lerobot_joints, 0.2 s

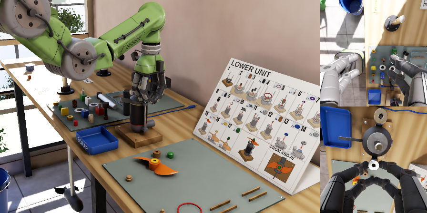R joints -19 33 1 74 126 140 136, 572 -29 156, 0 0 -100, 99 16 0, 16, tips 18 -15 147, 18 16 146, -18 6 143, -18 -6 143. L joints 40 -15 83 45 119 149 -100, 405 467 245, 0 0 -100, 100 0 0, 63, tips 18 40 147, 18 -39 147, -18 -39 147, -18 39 147. Torso joints 823. Base. Camera 20 -906 555, 52 77 -38, 84 -55 4
{"right_j1.pos": -18.9, "right_j2.pos": 33.5, "right_j3.pos": 1.0, "right_j4.pos": 74.2, "right_j5.pos": 126.3, "right_j6.pos": 139.7, "right_j7.pos": 135.7, "right_grip.pos": 13, "right_thumb_x.pos": 18.1, "right_thumb_y.pos": -15.4, "right_thumb_z.pos": 146.6, "right_index_x.pos": 18.4, "right_index_y.pos": 16.5, "right_index_z.pos": 146.4, "right_middle_x.pos": -18.4, "right_middle_y.pos": 5.8, "right_middle_z.pos": 142.7, "right_ring_x.pos": -18.4, "right_ring_y.pos": -5.6, "right_ring_z.pos": 142.7, "left_j1.pos": 39.7, "left_j2.pos": -15.5, "left_j3.pos": 83.3, "left_j4.pos": 45.4, "left_j5.pos": 119.1, "left_j6.pos": 148.6, "left_j7.pos": -100.4, "left_grip.pos": 50, "left_thumb_x.pos": 18.4, "left_thumb_y.pos": 39.9, "left_thumb_z.pos": 146.6, "left_index_x.pos": 18.4, "left_index_y.pos": -39.5, "left_index_z.pos": 146.9, "left_middle_x.pos": -18.4, "left_middle_y.pos": -39.5, "left_middle_z.pos": 146.9, "left_ring_x.pos": -18.4, "left_ring_y.pos": 39.5, "left_ring_z.pos": 146.9, "t1.pos": 823.1, "forward.pos": 0.0, "left.pos": 0.0, "turn_left.pos": 0.0}

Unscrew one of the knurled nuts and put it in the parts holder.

{"right_j1.pos": -18.9, "right_j2.pos": 33.7, "right_j3.pos": 2.1, "right_j4.pos": 73.4, "right_j5.pos": 125.6, "right_j6.pos": 140.3, "right_j7.pos": 125.5, "right_grip.pos": 1, "right_thumb_x.pos": 18.2, "right_thumb_y.pos": -1.2, "right_thumb_z.pos": 140.7, "right_index_x.pos": 18.4, "right_index_y.pos": -3.3, "right_index_z.pos": 138.2, "right_middle_x.pos": -18.4, "right_middle_y.pos": -3.9, "right_middle_z.pos": 138.0, "right_ring_x.pos": -18.4, "right_ring_y.pos": 4.2, "right_ring_z.pos": 138.0, "left_j1.pos": 39.7, "left_j2.pos": -15.5, "left_j3.pos": 83.3, "left_j4.pos": 45.4, "left_j5.pos": 119.1, "left_j6.pos": 148.6, "left_j7.pos": -100.4, "left_grip.pos": 51, "left_thumb_x.pos": 18.4, "left_thumb_y.pos": 39.9, "left_thumb_z.pos": 146.6, "left_index_x.pos": 18.4, "left_index_y.pos": -39.8, "left_index_z.pos": 146.9, "left_middle_x.pos": -18.4, "left_middle_y.pos": -39.8, "left_middle_z.pos": 146.9, "left_ring_x.pos": -18.4, "left_ring_y.pos": 39.8, "left_ring_z.pos": 146.9, "t1.pos": 823.2, "forward.pos": 0.1, "left.pos": -0.2, "turn_left.pos": 0.0}
